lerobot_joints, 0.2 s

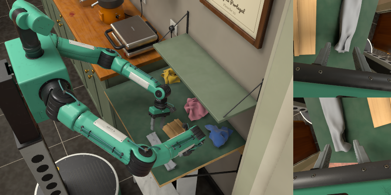R joints 64 60 -90 79 104 -79 -70, 518 -435 74, -34 28 -90, 93 -6 -37, 50. L joints 61 -11 -84 53 85 -76 -25, 517 -232 79, -33 -28 -90, -93 -4 35, 50. Torso joints 759. Base. Camera 25 -1251 1504, 28 63 -72, 89 -45 -5
{"right_j1.pos": 63.8, "right_j2.pos": 60.3, "right_j3.pos": -90.3, "right_j4.pos": 78.7, "right_j5.pos": 103.5, "right_j6.pos": -79.3, "right_j7.pos": -70.0, "right_grip.pos": 46, "left_j1.pos": 60.7, "left_j2.pos": -11.3, "left_j3.pos": -83.9, "left_j4.pos": 52.8, "left_j5.pos": 85.3, "left_j6.pos": -75.9, "left_j7.pos": -25.2, "left_grip.pos": 46, "t1.pos": 759.4, "forward.pos": 0.0, "left.pos": 0.0, "turn_left.pos": 0.0}

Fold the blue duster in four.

{"right_j1.pos": 63.6, "right_j2.pos": 62.2, "right_j3.pos": -88.9, "right_j4.pos": 80.5, "right_j5.pos": 104.1, "right_j6.pos": -75.4, "right_j7.pos": -64.2, "right_grip.pos": 48, "left_j1.pos": 61.2, "left_j2.pos": -8.0, "left_j3.pos": -83.8, "left_j4.pos": 58.7, "left_j5.pos": 83.0, "left_j6.pos": -73.5, "left_j7.pos": -18.6, "left_grip.pos": 48, "t1.pos": 760.6, "forward.pos": 0.0, "left.pos": 0.0, "turn_left.pos": 0.0}
